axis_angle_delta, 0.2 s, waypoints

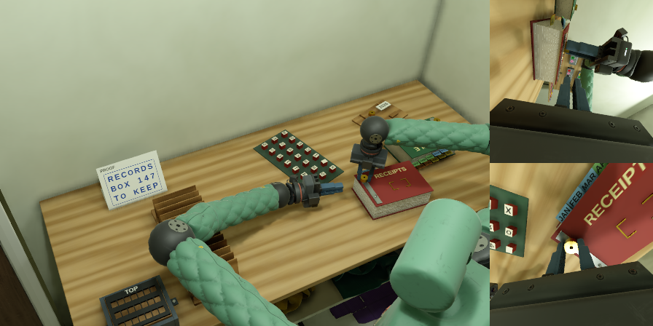R 549 -473 91, 0 0 -100, -87 -49 0, 23. L 569 -362 103, -56 -83 0, 1 0 100, 7. Base. Camera -101 680 1388, 52 -49 -70, -68 -73 -1

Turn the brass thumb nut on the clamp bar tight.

right position: 0.0 0.0 0.0; rotation: 0.00 0.00 -1.00 26.9; gripper: 0.0
left position: 0.0 0.0 0.0; gripper: 0.8
base: 0.0 0.0 0.0
